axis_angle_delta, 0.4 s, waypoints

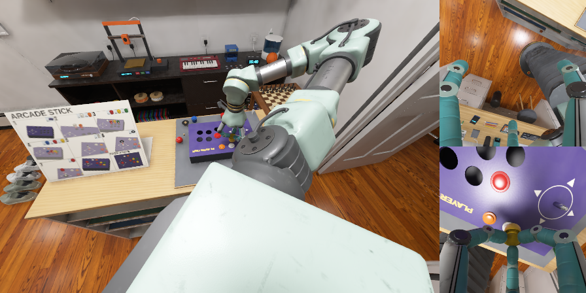R 208 -478 126, 0 0 -100, -81 -58 0, 18, tips 0 -18 133, 15 8 132, -14 8 132. L 402 207 473, 0 0 -100, 0 -100 0, 142, tips 0 82 147, 71 -41 147, -71 -41 147. Base. Head -62 52. Camera 58 -68 605, 28 -55 -79, -89 -46 0

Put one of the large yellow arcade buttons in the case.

right position: 10.1 2.1 -0.5; rotation: 0.00 -0.08 -1.00 7.1; gripper: 0.3; thumb: 0.0 0.5 -0.3; index: -0.7 -0.4 -0.5; middle: 0.8 -0.3 -0.5
left position: 0.0 0.0 0.0; rotation: -0.89 -0.14 -0.43 0.1
base: 0.0 0.0 0.0
head: 0.1 0.0
